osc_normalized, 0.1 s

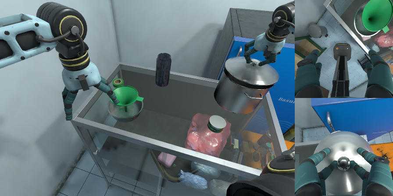R 433 -693 232, 29 -36 -89, -78 -62 -1, 61, tips 19 -39 131, 19 39 131, -19 21 132, -19 -22 132. L 473 -35 242, 0 0 -100, 0 -100 0, 112, tips 19 66 131, 19 -66 131, -19 -66 131, -19 66 131. Camera 127 -40 575, 63 -32 -71, -45 -89 0

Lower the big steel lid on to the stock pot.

[0.000, 0.001, -0.005, 0.000, 0.000, 0.000, -0.11, 0.000, 0.000, 0.000, 0.000, 0.000, 0.000, 0.000, 0.000, 0.000, 0.000, 0.000, 0.000, 0.000, 0.000, 0.000, 0.000, 0.000, 0.000, -1.00, 0.000, 0.000, 0.000, 0.000, 0.000, 0.000, 0.000, 0.000, 0.000, 0.000, 0.000, 0.000]
